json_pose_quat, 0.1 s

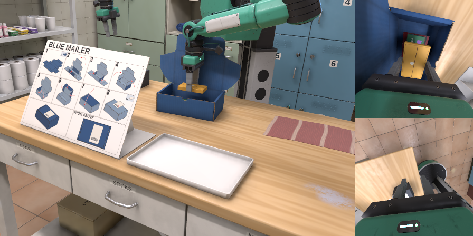R 594 -207 211, -14 -1 -99, -78 -62 12, 40. L 365 365 100, -1 1 -100, 63 78 0, 61. Base. Camera 799 1490 468, -30 -87 -39, -95 30 4
{"right": {"position": [0.594, -0.207, 0.211], "rotation": [0.038, 0.898, -0.434, -0.062], "gripper": 0.040}, "left": {"position": [0.365, 0.365, 0.100], "rotation": [0.004, -0.334, -0.943, -0.002], "gripper": 0.061}, "base": [0.000, 0.000, 0.000]}

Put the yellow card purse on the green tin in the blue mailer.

{"right": {"position": [0.595, -0.207, 0.211], "rotation": [0.037, 0.898, -0.434, -0.063]}, "left": {"position": [0.364, 0.364, 0.069], "rotation": [0.003, -0.334, -0.943, -0.002], "gripper": 0.057}}
